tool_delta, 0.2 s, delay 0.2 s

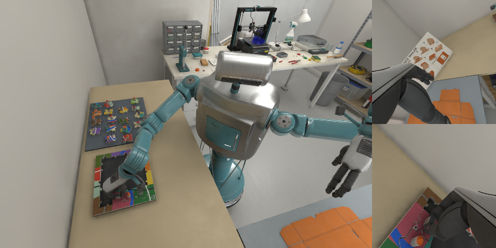R -245 748 361, 0 100 0, -96 0 -28, 4, tips 15 33 125, 16 58 126, 6 45 64. L 455 451 292, 0 100 0, 59 0 81, 96, tips 15 12 123, 21 -106 124, 4 -106 125. Base. Camera 1578, 3 68 74, 100 -5 0

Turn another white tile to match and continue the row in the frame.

R500500501500500500504t501497501i500503500m500499500 B500500500
